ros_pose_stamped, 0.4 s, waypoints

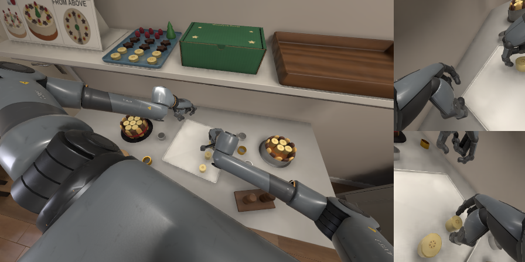R 450 131 41, 1 0 -100, 82 57 1, 29, tips 17 15 124, 26 78 125, 6 44 75, -13 40 66. L 490 320 106, 0 -1 -100, -97 26 0, 19, tips 17 -22 108, 26 -71 109, 6 -44 75, -13 -40 67. Base. Head 30 56. Camera 112 36 659, 48 28 -83, 50 -87 0
right_pose: {position: {x: 0.4504, y: 0.1313, z: 0.0407}, orientation: {x: 0.463, y: 0.887, z: 0.001, w: 0.004}}
right_gripper: {position: 0.0287}
right_thumb: {thumb_x: 0.0169, thumb_y: 0.0155, thumb_z: 0.1238}
right_index: {index_x: 0.0263, index_y: 0.0776, index_z: 0.1255}
right_middle: {middle_x: 0.0056, middle_y: 0.0437, middle_z: 0.0748}
right_ring: {ring_x: -0.0131, ring_y: 0.0403, ring_z: 0.0664}
left_pose: {position: {x: 0.4897, y: 0.3197, z: 0.1064}, orientation: {x: 0.608, y: -0.794, z: 0.002, w: 0.003}}
left_gripper: {position: 0.0190}
left_thumb: {thumb_x: 0.0169, thumb_y: -0.0218, thumb_z: 0.1079}
left_index: {index_x: 0.0261, index_y: -0.0707, index_z: 0.1088}
left_middle: {middle_x: 0.0056, middle_y: -0.0439, middle_z: 0.0749}
left_ring: {ring_x: -0.0131, ring_y: -0.0403, ring_z: 0.0667}
base: {forward: 0.0000, left: 0.0000, turn_left: 0.000}
head: {pan: 0.525, tilt: 0.976}

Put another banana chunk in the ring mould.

right_pose: {position: {x: 0.4504, y: 0.1315, z: 0.0407}, orientation: {x: 0.463, y: 0.887, z: 0.001, w: 0.005}}
right_gripper: {position: 0.0184}
right_thumb: {thumb_x: 0.0169, thumb_y: 0.0225, thumb_z: 0.1238}
right_index: {index_x: 0.0253, index_y: 0.0705, index_z: 0.1255}
right_middle: {middle_x: 0.0056, middle_y: 0.0438, middle_z: 0.0741}
right_ring: {ring_x: -0.0132, ring_y: 0.0402, ring_z: 0.0665}
left_pose: {position: {x: 0.4898, y: 0.3196, z: 0.1063}, orientation: {x: 0.608, y: -0.794, z: 0.002, w: 0.003}}
left_gripper: {position: 0.0191}
left_thumb: {thumb_x: 0.0170, thumb_y: -0.0217, thumb_z: 0.1079}
left_index: {index_x: 0.0257, index_y: -0.0708, index_z: 0.1087}
left_middle: {middle_x: 0.0056, middle_y: -0.0440, middle_z: 0.0743}
left_ring: {ring_x: -0.0132, ring_y: -0.0403, ring_z: 0.0661}
